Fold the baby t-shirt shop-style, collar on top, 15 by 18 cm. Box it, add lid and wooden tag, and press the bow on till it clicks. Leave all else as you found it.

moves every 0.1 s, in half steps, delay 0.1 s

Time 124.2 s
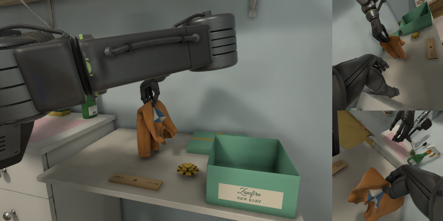C513 R487533425511599496406511534001t514536602i518550605m504550605r489546602l477547592e519490349 L429525420500600500408500462059t512497605i518425606m503425605r489424603l477423591e337484441

R499446498e499448502 L499446498e502448501
R499446498e499448502 L499446498e502448501
R499444498e499446502 L499446498e502448501
R499444498e499446502 L499444498e502446501
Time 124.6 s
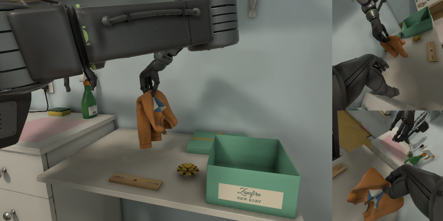C513 R487524425511599496406511534001t514536602i518550605m504550605r489546602l477547592e519481349 L429516420500600500408500462059t512497605i518425606m503425605r489424603l477423591e337475441

R499442498e499446504 L499444498e502446501
R499446498e499446504 L499446498e502446501
R499452498e499448504 L501454498e501450502
R499466498e499460502 L501466498e501460502
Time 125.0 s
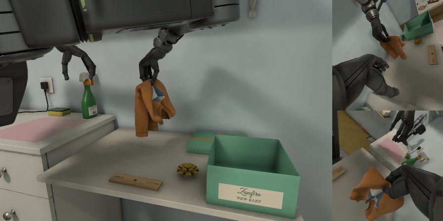C513 R487513425511599496406511534001t514536602i518550605m504550605r489546602l477547592e520469349 L429506420500600500408500462059t512497605i518425606m503425605r489424603l477423591e337463441

hold
R501492498
hold
hold
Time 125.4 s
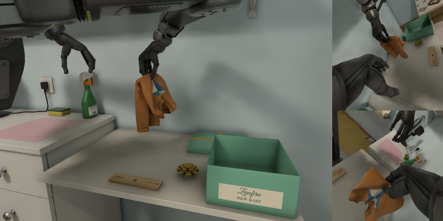C513 R487511425511599496406511534001t514536602i518550605m504550605r489546603l477547592e520466349 L429503420500600500408500462059t512497605i518425606m503425605r489424603l477423591e337460442

hold
hold
hold
hold
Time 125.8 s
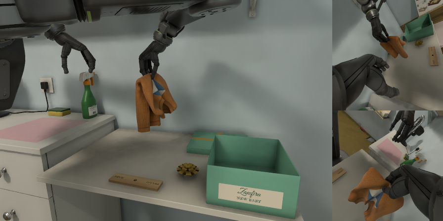C513 R487510425510599496406511534001t514536602i518550605m504550605r489546602l477547592e520466349 L429503420500600500408500462059t512497605i518425606m503425605r489424603l477423591e337460442

hold
hold
hold
hold
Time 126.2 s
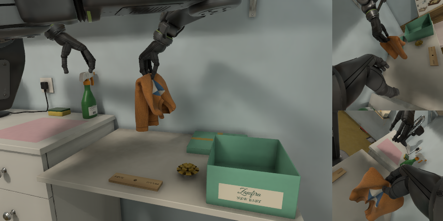C513 R487510425510599496406511534001t514536602i518550605m504550605r489546602l477547592e520466349 L429503420500600500408500462059t512497605i518425606m503425605r489424603l477423591e337460442

hold
hold
hold
hold
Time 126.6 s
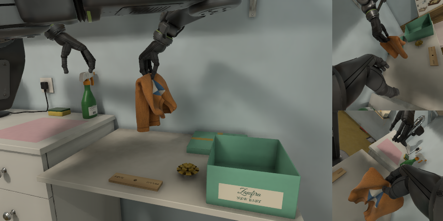C513 R487510425510599496406511534001t514536602i518550605m504550605r489546602l477547592e520466349 L429503420500600500408500462059t512497605i518425606m503425605r489424603l477423591e337460442

hold
hold
R504498493500504500500
R511498489500508500500
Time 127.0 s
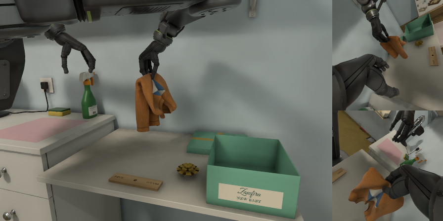C513 R487510425511599496406511534001t514536602i518550605m504550605r489546602l477547592e520466349 L429503420500600500408500462059t512497605i518425606m503425605r489424603l477423591e337460442

R519496484502512501500 L499498498
R524496482502514501500
R526496480502514501500
R530496479500516500500
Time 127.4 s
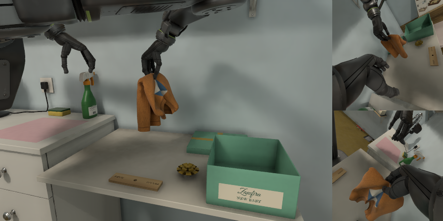C513 R490510423510599496409511540001t514536602i518550605m504550605r489546602l477547592e522466344 L429503420500600500408500462059t512497605i518425606m503425605r489424603l477423591e337460442

R531496477500518500500
R534496474500520500500
R534496472499520502500
R537496471501522502500e511498458
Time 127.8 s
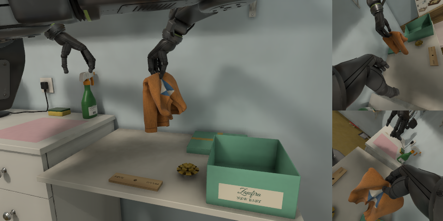C513 R495510420509599495413510548001t514536602i518550605m504550605r489546602l477547592e523467339 L429503420500600500408500462059t512497605i518425606m503425605r489424603l477423591e337460442

R537496469502524501500
R539496469502524501500
R540496467500526500500
R542496468499526502500
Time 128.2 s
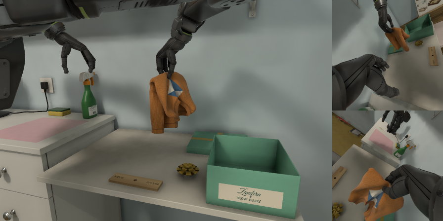C513 R503509414508600495421509561001t514536602i518550605m504550605r489546602l477547592e526467329 L429503420500600500408500462059t512497605i518425606m503425605r489424603l477423591e337460442

R542498466499526502500
R543498464502528501500
R543496462502528501500
R543496462502528501500
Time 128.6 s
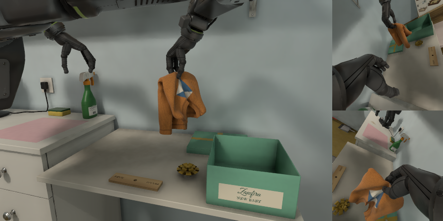C513 R510509408506600494432508573001t514536602i518550605m504550605r489546603l477547592e527468320 L429503420500600500408500462059t512497605i518425606m503425605r489424603l477423591e337460442

R543496462499530502500
R543498464500530500500e498500452
R543498464502530501500
R543498462502530501500
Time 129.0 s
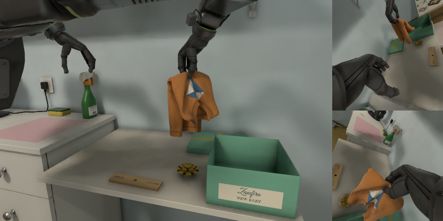C513 R518509402504600494446507584001t513536602i518550605m504550605r489546602l477547592e527469312 L429503420500600500408500462059t512497605i518425606m503425605r489424603l477423591e337460442

R541498461502530501500
R540498459502530501500
R540498459502530499500
R538498459502530499500
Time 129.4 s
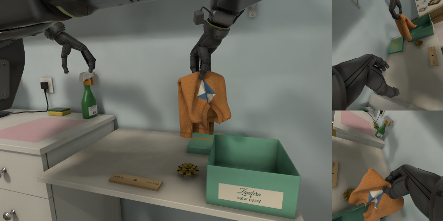C513 R526509396502600495462506592001t513536602i518550605m504550605r489546602l477547592e526471303 L429503420500600500408500462059t512497605i518425606m503425605r489424603l477423591e337460442

R536500458502530499500
R534500457502530501500
R532500459502528501500
R532498459502528501500
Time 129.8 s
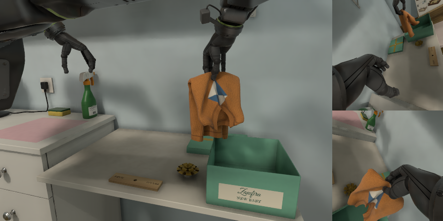C513 R531509390502600496477504597001t513536602i518550605m504550605r489546602l477547592e525473297 L429503420500600500408500462059t512497605i518425606m503425605r489424603l477423591e337460442

R529498460502528499500
R527498460502526501500
R526500459502526501500
R526500459502526501500
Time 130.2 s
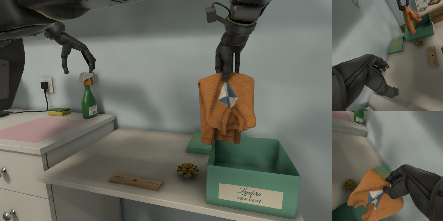C513 R538509382501600497495503600001t513536602i518550605m504550605r489546602l477547592e522476288 L429503420500600500408500462059t512497605i518425606m503425605r489424603l477423591e337460442

R524500463502524499500
R522500465502524499500
R520500466502522501500
R518500465500522500500
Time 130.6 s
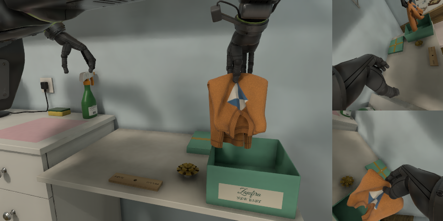C513 R542510376501600499510501600001t513536602i518550605m504550605r489546602l477547592e519478282 L429503420500600500408500462059t512497605i518425606m503425605r489424603l477423591e337460442

R517500467500520500500
R514500471500518500500
R514500473502516499500
R511498474502516499500
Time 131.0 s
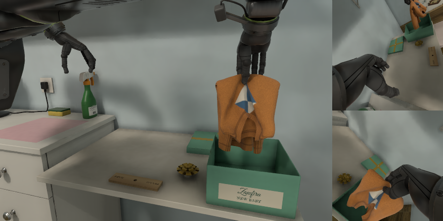C513 R545510370500600499521501598001t513536602i518549605m504550605r489546602l477547592e517479278 L429503420500600500408500462059t512497605i518425606m503425605r489424603l477423591e337460442

R510498478502514501500
R507498481500512500500
R503500488500508500500
hold
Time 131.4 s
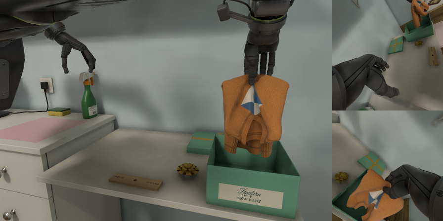C513 R547510367500600500529500596001t512536602i518549605m504550605r489546602l477547592e516480276 L429503420500600500408500462059t512497605i518425606m503425605r489424603l477423591e337460442

hold
R499498498
hold
hold
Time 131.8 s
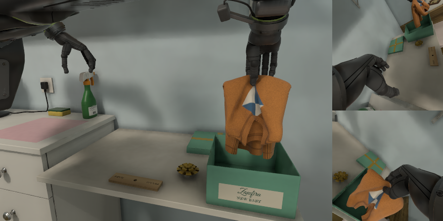C513 R548510366500600500530500595001t512536602i518549605m504550605r489546602l477547592e515480276 L429503420500600500408500462059t512497605i518425606m503425605r489424603l477423591e337460442

hold
hold
hold
R496496501
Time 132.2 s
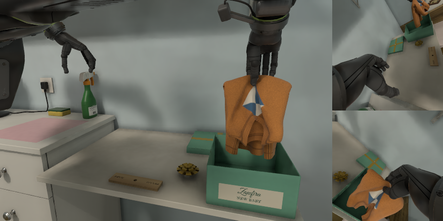C513 R548510366500600500530500595001t512536602i518549605m504550605r489546602l477547592e515480276 L429503420500600500408500462059t512497605i518425606m503425605r489424603l477423591e337460442

hold
hold
hold
R496498499
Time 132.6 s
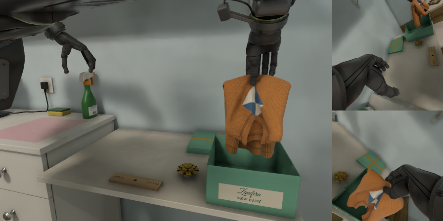C513 R548510367500600500530500595001t512536602i518549605m504550605r489546602l477547592e516480276 L429503420500600500408500462059t512497605i518425606m503425605r489424603l477423591e337460442

hold
hold
hold
hold
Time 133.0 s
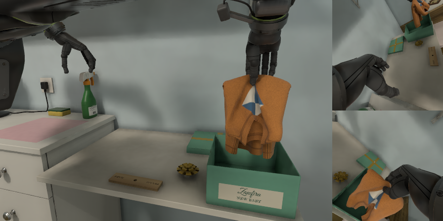C513 R548510367500600500530500595001t512536602i518549605m504550605r489546602l477547592e516480276 L429503420500600500408500462059t512497605i518425606m503425605r489424603l477423591e337460442

R499500504
R500504508
R500508515500498500500
R502510517
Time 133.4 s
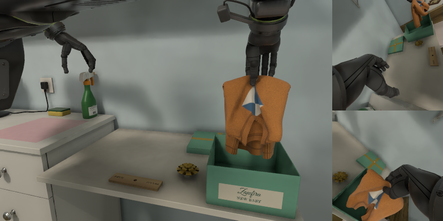C513 R548511367500600500530500595001t512536602i518549605m504550605r489546602l477547592e516480276 L429503420500600500408500462059t512497605i518425606m503425605r489424603l477423591e337460442

R503510519
R503512519501498498500
R502514517501496498500
R502518515
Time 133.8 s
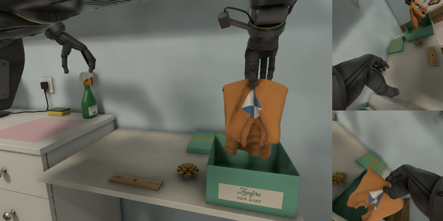C513 R549513371500600500529500596001t512536602i518549605m504550605r489546602l477547592e517479279 L429503420500600500408500462059t512497605i518425606m503425605r489424603l477423591e337460442

R499520510
R498522506500498500500
R497526503
R498528501
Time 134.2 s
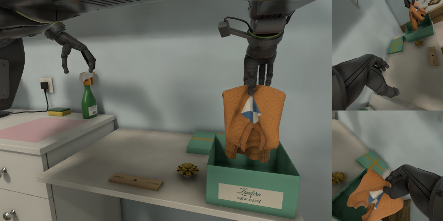C513 R549517373500600500527500596001t512536602i518549605m504550605r489546602l477547592e518479280 L429503420500600500408500462059t512497605i518425606m503425605r489424603l477423591e337460442

R498532499
R498534499
R496538499
R496538499
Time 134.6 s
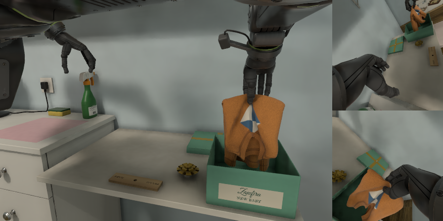C513 R549523373500600500527500596001t512536602i518549605m504550605r489546602l477547592e518479280 L429503420500600500408500462059t512497605i518425606m503425605r489424603l477423591e337460442

R496536499
R497536497
R497534497
R496530493
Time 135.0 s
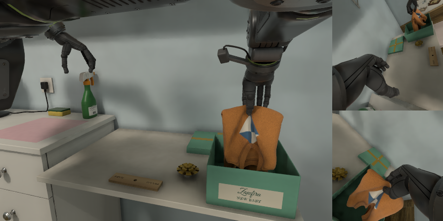C513 R549530373500600500527500596001t512536602i518549605m504550605r489546602l477547592e518479280 L429503420500600500408500462059t512497605i518425606m503425605r489424603l477423591e337460442

R492528483
R490524475
R488518468
R488512468498500501500e485510479
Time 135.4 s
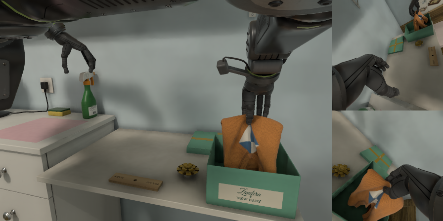C513 R548535370500600500527500596001t512536602i518549605m504550605r489546602l477547592e517480279 L429503420500600500408500462059t512497605i518425606m503425605r489424603l477423591e337460442

R487506470496500501500e486510482
R487504472493500502500e488510482
R489502472493500502500
R489502470493500502500
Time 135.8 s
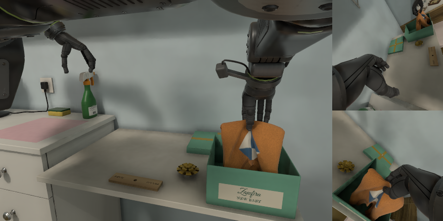C513 R547536365499600497527503596001t512536602i518549605m504550605r489546602l477547592e515481275 L429503420500600500408500462059t512497605i518425606m503425605r489424603l477423591e337460442

R489500470493500502500
R489500472
R488500474496500501500
R488500474496500501500
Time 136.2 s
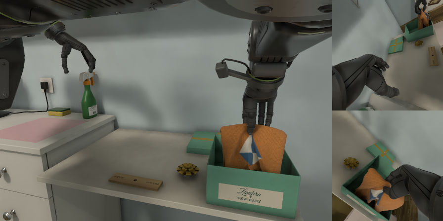C513 R545537359498600494527506596001t512536602i518549605m504550605r489546603l477547592e512482271 L429503420500600500408500462059t512497605i518425606m503425605r489424603l477423591e337460442

R490498475496500501500
R490498477496500501500
R491498479496500501500
R492498483496500501500
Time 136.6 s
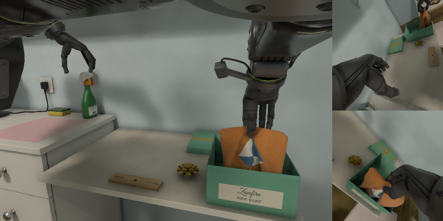C513 R544537355498600491527509596001t512536602i518549605m504550605r489546603l477547592e510483269 L429503420500600500408500462059t512497605i518425606m503425605r489424603l477423591e337460442

R494498490
hold
R497498497
hold
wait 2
